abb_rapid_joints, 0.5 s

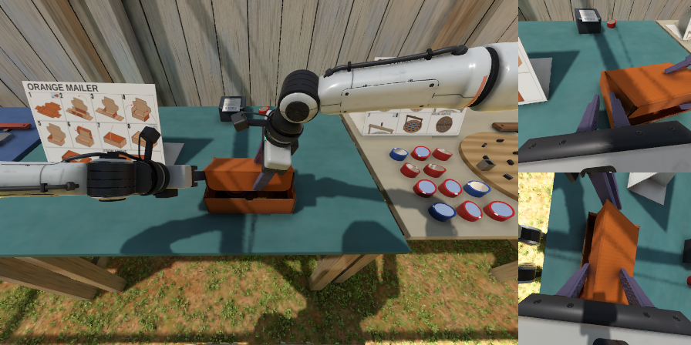R joints 105 22 -108 100 91 -58 -12, 491 2 129, 24 25 -94, 97 -2 24, 73. L joints 100 57 -121 126 34 -46 92, 512 168 93, 65 -26 -71, -16 -96 21, 24. Torso joints 364. Base. Head 0 48. Camera 145 0 511, 67 0 -74, 0 -100 0
T_ROB_R: MoveAbsJ [104.9,22.0,-107.7,100.1,91.0,-58.5,-12.0], vmax, fine, tool0;
T_ROB_R: g_MoveTo 72.5;
T_ROB_L: MoveAbsJ [100.0,56.5,-121.2,126.3,34.2,-45.7,92.5], vmax, fine, tool0;
T_ROB_L: g_MoveTo 24.4;
Set_torso [363.7];
Set_base [0.0,0.0,0.0];
Set_head [0.0,48.0];

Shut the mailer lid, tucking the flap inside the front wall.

T_ROB_R: MoveAbsJ [101.7,21.8,-107.6,98.9,94.8,-59.1,-14.2], vmax, fine, tool0;
T_ROB_R: g_MoveTo 71.7;
T_ROB_L: MoveAbsJ [102.1,55.4,-122.1,124.5,39.7,-44.9,88.3], vmax, fine, tool0;
Set_torso [362.6];
Set_base [0.1,0.0,0.0];
Set_head [-0.1,47.9];
